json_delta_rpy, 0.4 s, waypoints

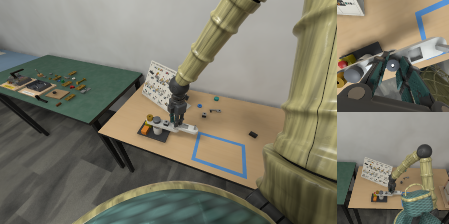R 555 -190 168, 1 1 -100, -97 -26 -1, 27. Base. Head -16 45. Camera 129 -23 696, 68 -19 -71, -27 -96 0

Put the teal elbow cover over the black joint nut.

{"arm": {"position": {"x": -0.2, "y": -0.3, "z": 3.2}, "rotation": {"roll": 0.0, "pitch": 0.1, "yaw": 0.3}, "grip": 0.36}, "head": {"pan": 0.1, "tilt": 0.0}}
